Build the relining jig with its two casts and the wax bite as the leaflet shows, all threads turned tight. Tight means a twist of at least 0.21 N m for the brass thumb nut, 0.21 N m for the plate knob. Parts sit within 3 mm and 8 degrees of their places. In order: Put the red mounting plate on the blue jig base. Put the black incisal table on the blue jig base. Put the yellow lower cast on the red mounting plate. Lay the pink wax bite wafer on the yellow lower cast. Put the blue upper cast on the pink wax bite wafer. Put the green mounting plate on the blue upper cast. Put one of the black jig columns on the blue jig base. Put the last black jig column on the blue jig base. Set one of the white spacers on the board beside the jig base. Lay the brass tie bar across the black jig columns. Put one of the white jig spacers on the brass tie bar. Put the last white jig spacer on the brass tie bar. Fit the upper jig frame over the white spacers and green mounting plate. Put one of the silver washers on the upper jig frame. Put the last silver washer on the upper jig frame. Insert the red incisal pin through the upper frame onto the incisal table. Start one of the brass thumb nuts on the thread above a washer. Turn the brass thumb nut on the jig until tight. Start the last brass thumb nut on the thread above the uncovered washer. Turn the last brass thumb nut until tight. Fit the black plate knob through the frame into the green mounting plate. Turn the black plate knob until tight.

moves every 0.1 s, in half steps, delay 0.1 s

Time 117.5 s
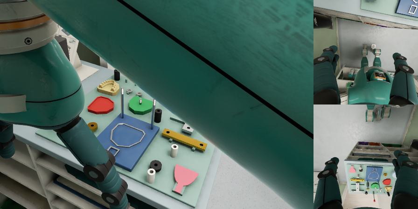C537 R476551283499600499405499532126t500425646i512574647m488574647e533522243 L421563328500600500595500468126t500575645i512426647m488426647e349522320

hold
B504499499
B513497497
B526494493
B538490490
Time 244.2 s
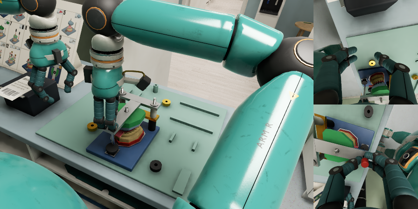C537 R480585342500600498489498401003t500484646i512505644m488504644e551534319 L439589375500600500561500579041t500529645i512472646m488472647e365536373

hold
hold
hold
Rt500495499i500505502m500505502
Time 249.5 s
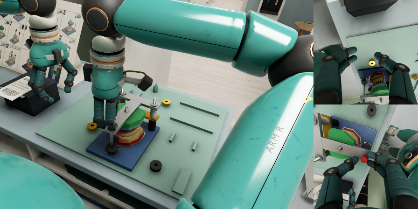C537 R480583342497600508489507401018t500474646i512510647m488509646e553532316 L439589375500600500561500579041t500529645i512472646m488472647e365536373

R501462502 L527516491
R506458510 L550530484498500501500
R516466524 L567542479499500503500
R534476553497502499500e503504501 L577546477499500503500
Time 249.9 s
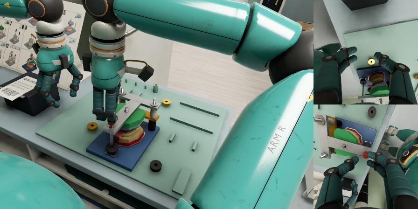C537 R481576343497600508489507401018t500474646i512510647m488509646e553530315 L445593373500600500561500579041t500529645i512472646m488472647e371535376

R549488579495504498500e501512508 L575540478498500501500
R559498593493504499500e500520515 L559530485
R561508596495502498500e496524521 L537518489
R561518596495502498500e491526525 L517508493
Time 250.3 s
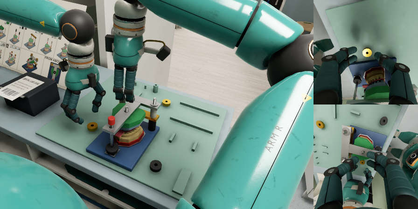C537 R490573358497600504487504401018t500475646i512510647m488509646e553532316 L460601369498600499561502579041t500529645i512472646m488472647e388535382

R557526593495504498500e487528527 L506502498
R558538589497504497500e484530530
R555546588497502497500e480534532
R554558584497502497500e476538536 L500500500
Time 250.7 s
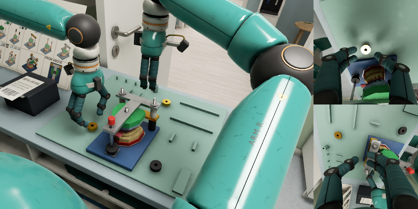C537 R503578378498600500485500401018t500475646i512510647m488509646e550539322 L462602368498600499561502579041t500529645i512472646m488472647e391535382

R549568579497502497500e472542537 L500500500498500501500
R544574571497502499500e474544532 L500500500
R538576562497502499500
R530566546499502498500
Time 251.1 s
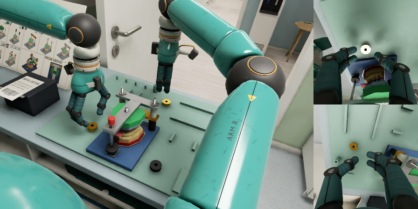C537 R513592395499600496483496401018t500475646i512510647m488509646e544547330 L463602368498600498561503579041t500529645i512472646m488472647e391535382

R518546529
R508524514
hold
hold
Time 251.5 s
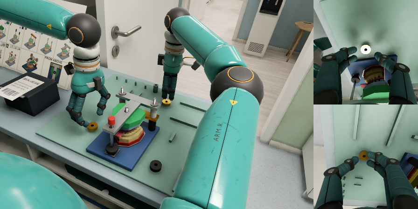C537 R518602402500600496482496402018t500475646i512510647m488509646e541554334 L463602368498600498561503579041t500529645i512472646m488472647e391535382

hold
hold
Rt500503500i500511500m500512500 L500518500t500496500i500504500m500504500
Rt500496500i500519500m500519500 L498534501500498500500t500495500i500505500m500505500
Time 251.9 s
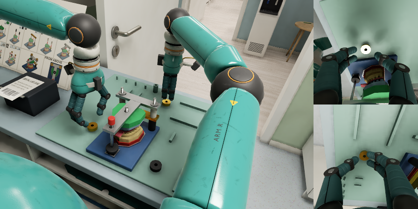C537 R518602402500600496482496402018t500475646i512510647m488510646e541554334 L463602368498600498561502579041t500529645i512472646m488472647e391535382

Rt500495500m500517500 L498534501t500495500m500505500e503504503
Ri500510500 L500526500t500495500i500505500m500505500e503504503
L500518500t500495500i500505500m500505500e503504503
L500512500t500495500i500505500m500505500e501504502
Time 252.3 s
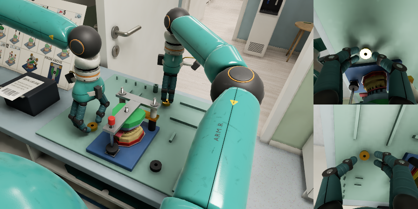C537 R518602402500600496482496402040t500471646i512528647m488528647e541554334 L462609368498600498561503579028t500523645i512478646m488478646e391537383

L500504500t500495500i500505500m500505500e500500500
Lt500501500i500505500m500505500e500500500
Lt500495498i500503499m500504499
Lt500488495i500507497m500507497
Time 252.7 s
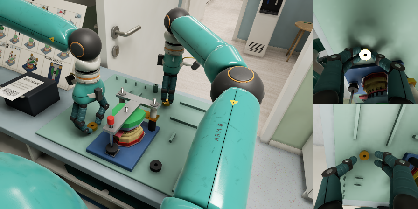C537 R518602402500600496482496402041t500470646i512529647m488528647e541554334 L462610368498600498561502579023t500521646i512482647m488482647e392537383

Lt500482493i500510496m500510496
Lt500484494
Li500511496m500512496
L500496500
L503484501500494500500
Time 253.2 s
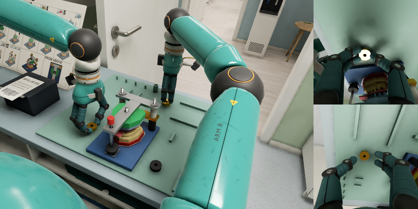C537 R518602402500600496482496402041t500470646i512529647m488528647e541554334 L462610368498600498561503579019t500518645i512482646m488482646e392537383

L508464503500484500500
L519438510502460499500
L530418516502434499500
L538410519500416500500
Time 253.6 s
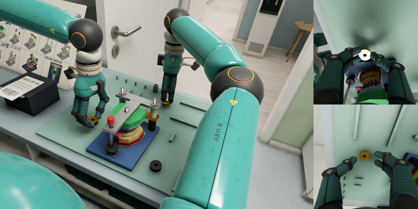C537 R518602402500600496482496402041t500470646i512529647m488528647e541554334 L464603369499600498548502588019t500518645i512482646m488482646e392534382

L541410522500408500500e531454475
L542420524500404500500e533456474
L544432523499404498500e534474484
L544450523499404498500e537484489
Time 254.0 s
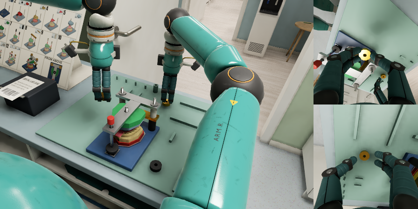C537 R518602402500600496482496402041t500470646i512529647m488528647e541554334 L473584374500600498484502599019t500518645i512482646m488482646e398525377

L541466522500408500500
L531486518500428500500
L520498511502452499500
R500500500 L509504507502476499500
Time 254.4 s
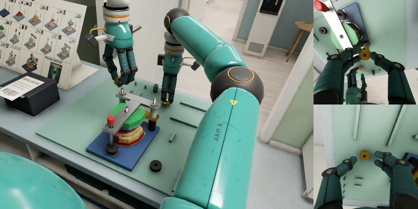C537 R518602402500600496482496402041t500470646i512529647m488528647e541554334 L481576378502600498428503570019t500518645i512482646m488482646e406521374

L503502503
hold
hold
L497506499499500498500
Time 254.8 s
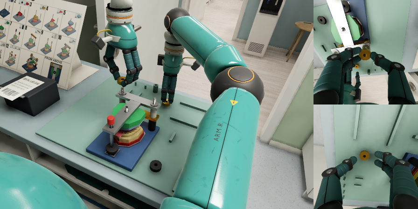C537 R518602402500600496482496402041t500470646i512529647m488528647e541554334 L482577379502600499421502561019t500518645i512482646m488482646e407521374

L497512499498500496500
L497514499
L497514499
L500516500
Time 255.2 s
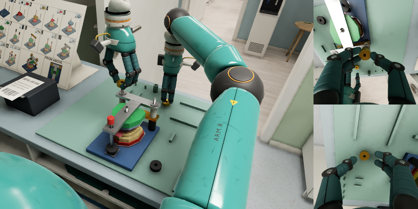C537 R518602402500600496482496402041t500470646i512529647m488528647e541554334 L482579379504600499421504561019t500518645i512482646m488482646e406522375

L500516500
L500516500
L500514500500502500500
L500508500500512500500
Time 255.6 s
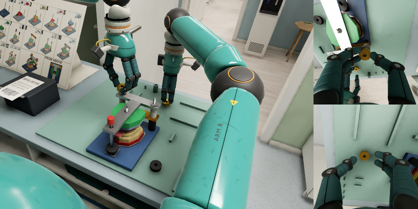C537 R518602402500600496482496402041t500470646i512529647m488528647e541554334 L482582379504600499421504562019t500518645i512482646m488482646e405523376

L500504500500528500500
L500504500498560501500
L503504501498590501500
L503504501500604500500
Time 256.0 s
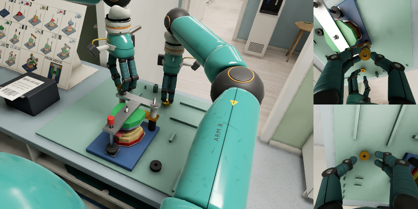C537 R518602402500600496482496402041t500470646i512529647m488528647e541554334 L482583379504600497444504583019t500518645i512483646m488482646e406525377

L502504499500608500500e512520513
L502504499500608500500
L504504498500608500500
L504504498500608500500
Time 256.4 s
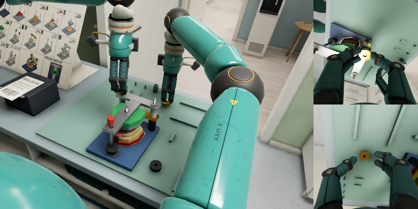C537 R518602402500600496482496402041t500470646i512529647m488528647e541554334 L483583380501600496519504598019t500518645i512483646m488482646e408530380

L504504498500608500500
L503504497500608500500e513514506
L503504497500610500500
L503504497500610500500
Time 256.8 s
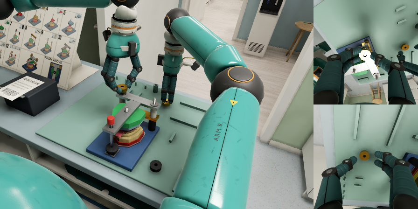C537 R518602402500600496482496402041t500470646i512529647m488528647e541554334 L483583380497600497583504556019t500518645i512483646m488482646e410534382

L502504495500608500500
L502504495500608500500
L500504496500608500500e507514506
L500504496500608500500
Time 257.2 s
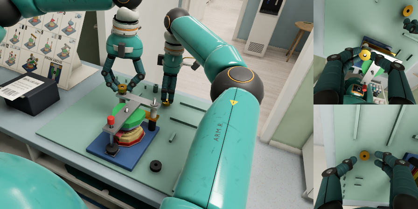C537 R518602402500600496482496402041t500470646i512529647m488528647e541554334 L483583379496600500598504481019t500518645i512482646m488482646e413538384

L500504494500610500500t500486495m500513495
L498504494500610500500
L498504496500608500500e494504502
L498504496500608500500e493494499
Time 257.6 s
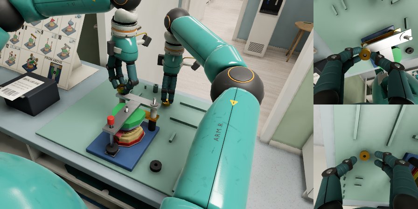C537 R518602402500600496482496402041t500470646i512529647m488528647e541554334 L483583379497600503555504417019t500518645i512482646m488482646e413542385

L498504496500608500500
L497504497500608500500
L497504497500608500500e492516507
L497504499500608500500e490502502
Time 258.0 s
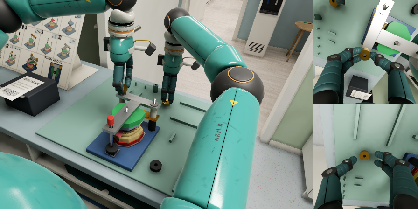C537 R518602402500600496482496402041t500470646i512529647m488528647e541554334 L483583378500600505480505402019t500518645i512482646m488482646e411543386

L497504499500608500500e487498501
L497504499500610500500
L498504501499608503500
L498504501499598503500e500518506
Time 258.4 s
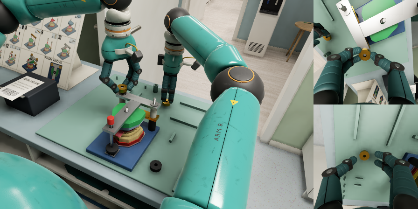C537 R518602402500600496482496402041t500470646i512529647m488528647e541554334 L482583379504600504416505446019t500518645i512482646m488482646e409544387

L498504501500582500500
L500504500500550500500
hold
hold
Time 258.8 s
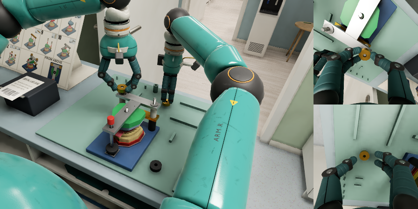C537 R518602402500600496482496402041t500470646i512529647m488528647e541554334 L482583379504600502401504490019t500518645i512482646m488482646e409547388

L499504498
Lt500490497i500508498m500510497
Lt500497499i500503499m500504499
Lt500501500i500499500m500499500
L499504498500498500500t500502500i500498500m500498500
L499504498500496500500t500503500i500497500m500497500
L500502500500486500500t500504500i500496500m500497500
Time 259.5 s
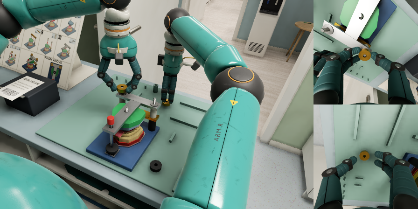C537 R518602402500600496482496402041t500470646i512529647m488528647e541554334 L482583379504600502401504489024t500520645i512480646m488479646e409547388

L500500500500472500500
L502498499500438500500i500499500m500498500
L504500498498406501500t500502500i500499500e503478492
L504500498498392501500
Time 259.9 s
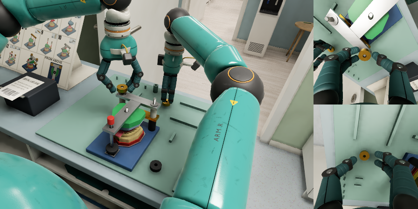C537 R518602402500600496482496402041t500470646i512529647m488528647e541554334 L482583379503600503410504457030t500524645i512477646m488476647e409546387

L502498499500390500500i500499500
L502500499500388500500
L502500499500388500500e504478490
L503500501498388501500i500499500
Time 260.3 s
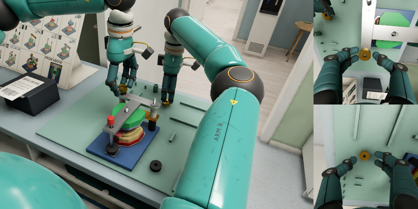C537 R518602402500600496482496402041t500470646i512529647m488528647e541554334 L483583378500600504470504405032t500525645i512476646m488476647e410541386

L503498501499388498500
L503498501499386498500e498478490
L499500503500388500500
L499500503500388500500
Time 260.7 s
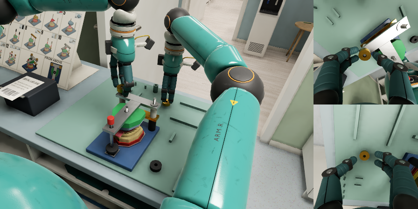C537 R518602402500600496482496402041t500470646i512529647m488528647e541554334 L483583379498600503550503414032t500525645i512476646m488476647e411537384

L500502500500388500500e500480489
L501500502500388500500
L500498500500388500500
L498500501500388500500
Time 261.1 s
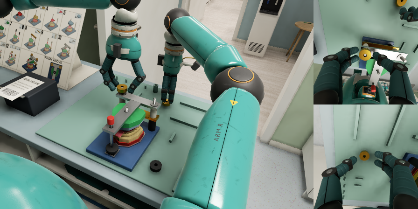C537 R518602402500600496482496402041t500470646i512529647m488528647e541554334 L483583379497600501598503479032t500525645i512475646m488476647e411533381

L501500502500388500500e495476487
L501500502500388500500
L500498500500388500500
L498500501500388500500
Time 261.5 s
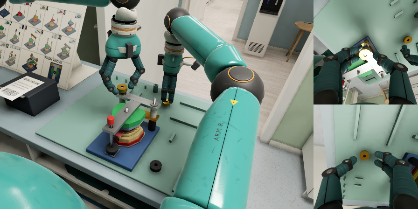C537 R518602402500600496482496402041t500470646i512529647m488528647e541554334 L483583379498600498582503558032t500525645i512475646m488476647e410528379

L498500501500388500500e493476483
L498500501500388500500
L497500499500388500500
L500500500500388500500e495490493
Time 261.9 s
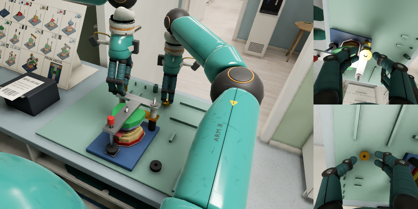C537 R518602402500600496482496402041t500470646i512529647m488528647e541554334 L483583379500600497513503599032t500525645i512475646m488476647e409524376

L500500500500388500500e494502502
L498500501498386501500
L497500499498388501500
L499500498500400500500
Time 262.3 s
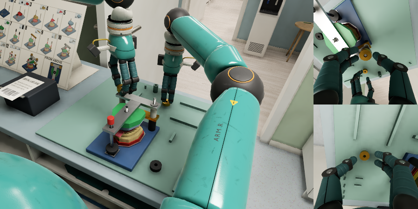C537 R518602402500600496482496402041t500470646i512529647m488528647e541554334 L482583379502600497435503576032t500525645i512475646m488476647e407522375

L499500498501416502500
L500500500500450500500
L500500500500482500500
L500500500
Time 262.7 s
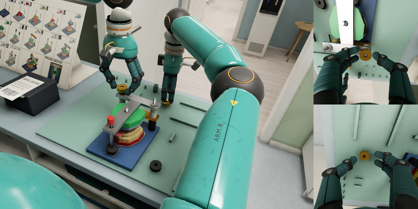C537 R518602402500600496482496402041t500470646i512529647m488528647e541554334 L482583379503600499407503536032t500525645i512475646m488476647e407518372

hold
Lt500497500i500503500m500504500
L500500500500502500500t500496500i500510500m500505500
L500500500500504500500t500496500i500506500m500505500
Lt500499500i500504500m500505500
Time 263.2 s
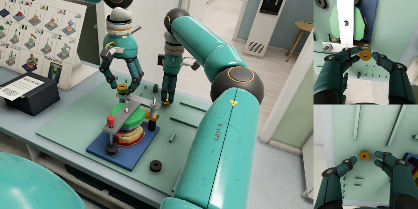C537 R518602402500600496482496402041t500470646i512529647m488528647e541554334 L482583379503600499407503536027t500523645i512479646m488479647e407518372

L501500502500504500500t500501500i500499500m500505500
L501500502500512500500t500488496i500509497m500509497
L500500500500526500500t500475489i500519493m500517493
L500500500500556500500t500473488i500520492m500518492
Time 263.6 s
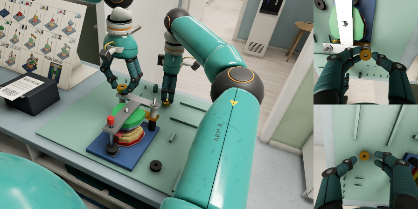C537 R518602402500600496482496402041t500470646i512529647m488528647e541554334 L482583379503600499409503540023t500522645i512482646m488483647e407519372

L500500500500586500500t500477490i500517493m500516493
L502500499500602500500t500477490i500518493
L502500499500604500500m500516493
L502500499500604500500
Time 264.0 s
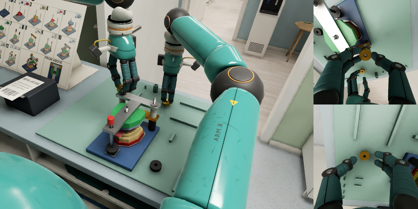C537 R518602402500600496482496402041t500470646i512529647m488528647e541554334 L482583379502600498444503583020t500520645i512483646m488484646e407523376

L502500499500604500500t500474487i500521491m500518492
L502500499500606500500t500477490i500519493m500516494e505518511
L502500499500606500500
L502500499500604500500
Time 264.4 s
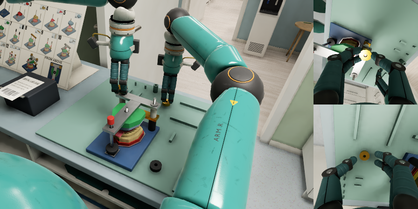C537 R518602402500600496482496402041t500470646i512529647m488528647e541554334 L483583379499600497518503598019t500520644i512483646m488484646e409528379

L501500497500604500500t500476489i500520492m500517493
L501500497499604498500t500473486i500523490m500520491e507514508
L501500497500604500500t500477490i500519493m500516494
L501498497500606500500t500474488i500522491m500518492
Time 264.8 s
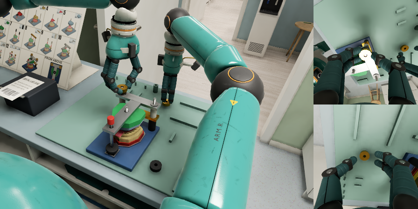C537 R518602402500600496482496402041t500470646i512529647m488528647e541554334 L483583379497600498581503558019t500520644i512483646m488484646e410532381

L499500498500606500500t500476489i500521492m500517493
L499500498499604498500t500473487i500523490m500519492
L499500498500606500500t500474487e500514506
L499500498500604500500t500478490i500520492m500516493
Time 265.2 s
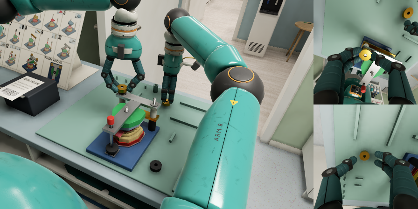C537 R518602402500600496482496402041t500470646i512529647m488528647e541554334 L483583379497600501599503484019t500519644i512483646m488484646e411537383

L499500498500606500500
L500500500500606500500t500476489i500521491m500517493
L500500500500604500500t500477490e500514506
L500500500500604500500t500478490i500520492m500516494
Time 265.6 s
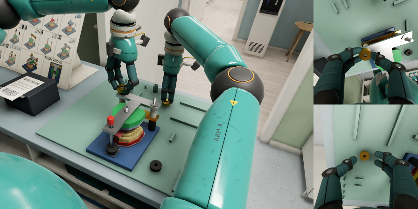C537 R518602402500600496482496402041t500470646i512529647m488528647e541554334 L483583379498600503559504419019t500519644i512483646m488484646e412541385

L500500500499606498500
L500500500500604500500e498512505
L500500500500604500500t500476489i500521491m500517493e493494499
L500500500500604500500t500477490
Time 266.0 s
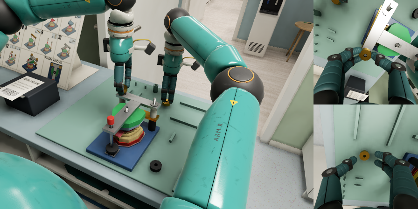C537 R518602402500600496482496402041t500470646i512529647m488528647e541554334 L483583379501600504487504401019t500519644i512483646m488484646e411544386

L500498500500606500500t500476489
L500500500500606500500e500516506
L500500500500604500500t500478490i500520492m500516493
L500500500500594500500t500475488i500522490m500518492
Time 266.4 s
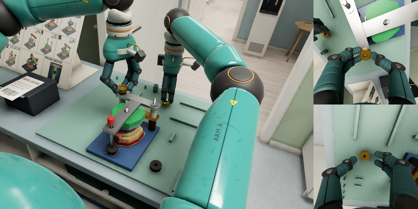C537 R518602402500600496482496402041t500470646i512529647m488528647e541554334 L482583379503600502421504439019t500519644i512483646m488484646e410545387

L500500500500580500500t500478491i500520492m500516494
L500498500500548500500
Lt500475488i500522490m500518492
L502500499501502502500t500478490i500520492m500516493
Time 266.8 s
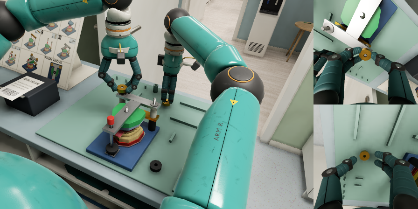C537 R518602402500600496482496402041t500470646i512529647m488528647e541554334 L482583379504600500401504490019t500520645i512483646m488484646e410549388

hold
Lm500515494
Lt500482492i500516494m500513495
Lt500494498i500506498m500504498
Lt500501500i500499500m500499500
L500500500500498500500t500502500i500498500m500498500
